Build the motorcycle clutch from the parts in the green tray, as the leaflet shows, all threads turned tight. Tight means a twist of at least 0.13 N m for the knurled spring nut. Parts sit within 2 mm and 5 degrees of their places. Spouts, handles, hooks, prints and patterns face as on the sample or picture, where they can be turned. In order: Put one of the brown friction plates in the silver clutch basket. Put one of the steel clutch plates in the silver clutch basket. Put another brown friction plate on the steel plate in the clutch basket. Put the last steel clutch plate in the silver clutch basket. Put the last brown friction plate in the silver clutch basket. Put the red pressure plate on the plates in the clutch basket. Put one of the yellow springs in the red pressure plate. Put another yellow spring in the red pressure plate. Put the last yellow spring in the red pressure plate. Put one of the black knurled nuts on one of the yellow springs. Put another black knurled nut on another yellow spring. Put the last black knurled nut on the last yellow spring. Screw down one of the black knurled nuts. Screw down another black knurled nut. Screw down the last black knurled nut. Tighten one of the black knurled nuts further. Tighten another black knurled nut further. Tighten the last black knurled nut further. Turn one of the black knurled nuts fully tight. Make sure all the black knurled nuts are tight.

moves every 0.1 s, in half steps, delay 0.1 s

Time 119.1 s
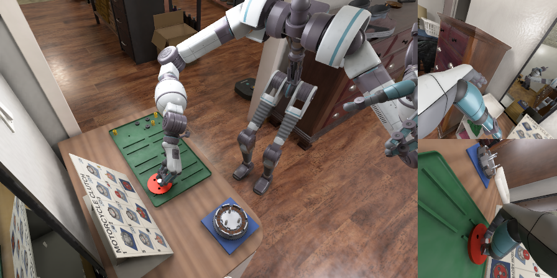C547 R460718387446580473545500411007t521535653i524570656m509554582e459662535 L595589345418554481483509598119t521513652i530370654m506370654e701658389

R521434489500480500500t501513497i502488496m500501497
R540434480500470500500t502512497i502489496
R560446471501464499500t502513497i502488496m500502499
R571462465501462499500i502487496
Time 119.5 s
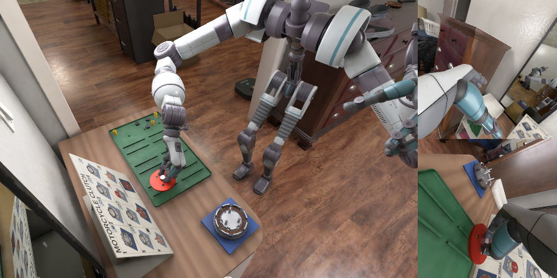C547 R466705383451580464559500419007t521535653i524570655m509555579e455655534 L595589345418554481483509598119t521513652i530370654m506370654e701658389

R576472459501462499500
R578478457501462499500
R578478457500460500500
R578478457499460499500e505478442
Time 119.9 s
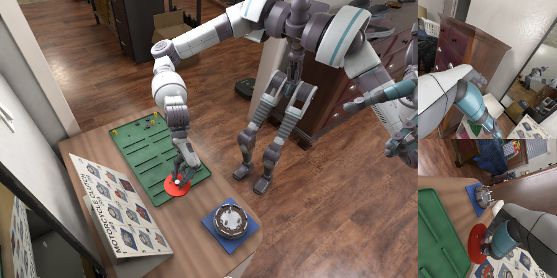C547 R482700374463580453579501439008t521535653i524570656m509556579e454649524 L595589345418554481483509598119t521513652i530370654m506370654e701658389

R578480457500462497500e509482437
R578478457501462499500
R579484456500462500500
R577486454499462499500
